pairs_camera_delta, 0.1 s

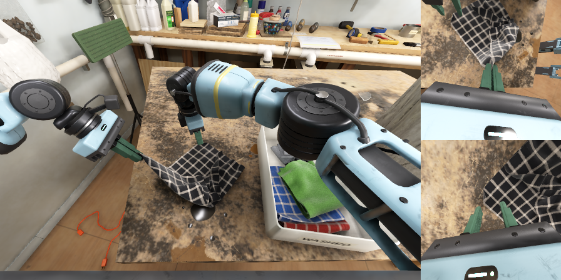R -44 -13 576, 13 65 75, 26 71 -66, 40. L -198 43 424, 54 58 62, 0 73 -68, 2. Base. Head 0 47. Camera 481, 0 -68 -73

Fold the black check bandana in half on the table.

R: position x=+5 y=-1 z=+9 rotation rx=+0.0 ry=+1.6 rz=+3.9 | L: position x=+0 y=+0 z=+0 rotation rx=+0.0 ry=+0.0 rz=+0.1 grip=-2 | head pan=+0.0 tilt=+0.1
